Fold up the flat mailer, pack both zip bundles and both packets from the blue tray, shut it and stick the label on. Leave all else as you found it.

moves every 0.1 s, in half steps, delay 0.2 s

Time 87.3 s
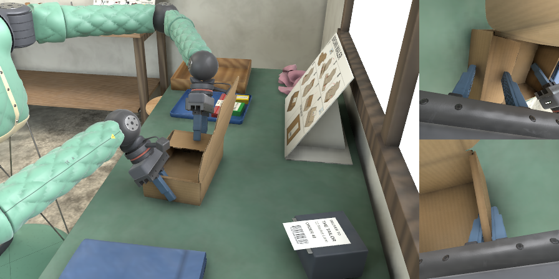C530 R478661451553583485473500404009e374619355 L493651502500588453471455415041e454592647

Re510518512 L498524500524492464495e516484469
Re510524512 L498524502522492464489e516490469
L496526501515492464500
L499520504511492464500
L497520504507492465500
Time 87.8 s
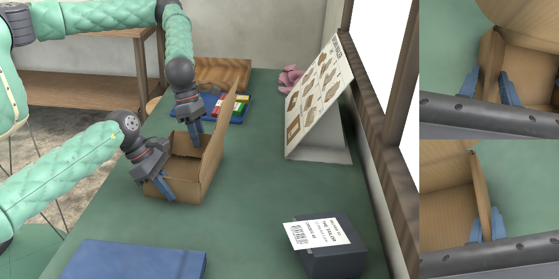C530 R478661451553583485473500404009e374619355 L493656503531591472467483407033e457586640

L497516505506494471506
L499508514505494483500
L502498521505494493506
L505492524507496497500e496494507
L507488526507496497500
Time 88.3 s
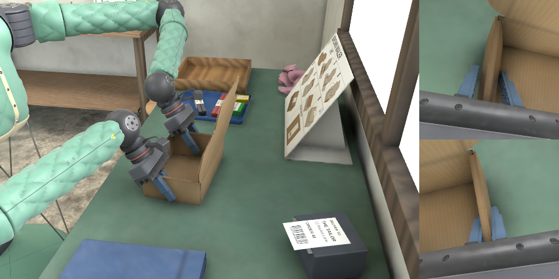C530 R478661451553583485473500404009e374619355 L493659505553582479470495405039e458588639

L509488528507496497500
L507490526506496499500
L506488522504496499500
L505490517504496499493
L502496509
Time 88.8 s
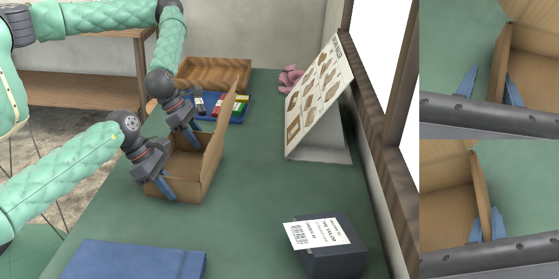C530 R478661451553583486474501403009e374619356 L494657510554582483472499404040e457586642

L502504502502500500484
L498508498500500500500
L499508496500500500488
L496508489
L496506489500500500488
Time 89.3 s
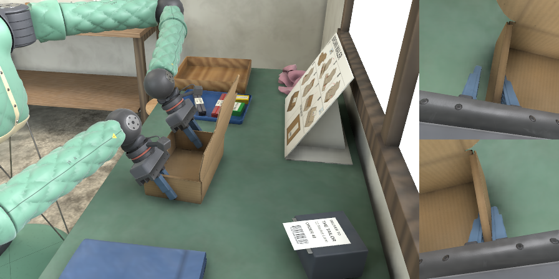C530 R478661452553584486474500403009e375619356 L494658509555582485473500404022e458587639

L496506491
hold
hold
hold
L498516500e500508500
L498528500
